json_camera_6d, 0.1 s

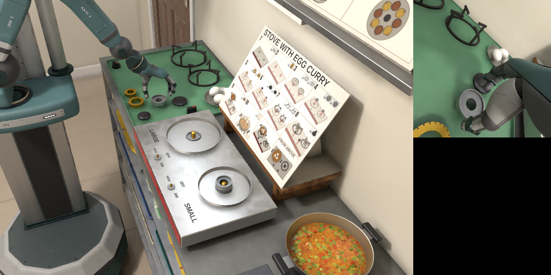R -178 -164 1517, 0 77 63, 96 -18 22, 70, tips 15 4 124, 21 89 125, 4 90 125. Base. Camera 887, 0 -77 -63
{"arm": {"position": [-0.178, -0.164, 1.517], "rotation": [-0.286, -0.607, 0.742, 0.958, -0.178, 0.224], "gripper": 0.070, "thumb": [0.015, 0.004, 0.124], "index": [0.021, 0.089, 0.125], "middle": [0.004, 0.090, 0.125]}, "base": [0.000, 0.000, 0.000]}

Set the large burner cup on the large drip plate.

{"arm": {"position": [-0.179, -0.151, 1.527], "rotation": [-0.285, -0.607, 0.742, 0.959, -0.178, 0.223], "gripper": 0.070, "thumb": [0.015, 0.004, 0.124], "index": [0.021, 0.089, 0.125], "middle": [0.004, 0.090, 0.125]}, "base": [0.000, 0.000, 0.000]}
